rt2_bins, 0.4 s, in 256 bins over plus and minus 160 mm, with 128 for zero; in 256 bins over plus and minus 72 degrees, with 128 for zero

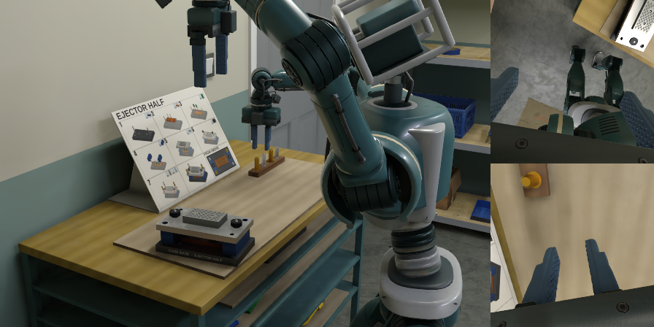R 429 -452 137, 0 0 -100, -100 8 0, 29. L 347 231 496, 0 0 -100, 0 -100 0, 110. Base. Camera -13 1266 713, 26 -91 -34, -96 -27 0

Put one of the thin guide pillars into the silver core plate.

0 136 64 119 128 128 171 187 128 128 128 128 128 128 0 128 128 128
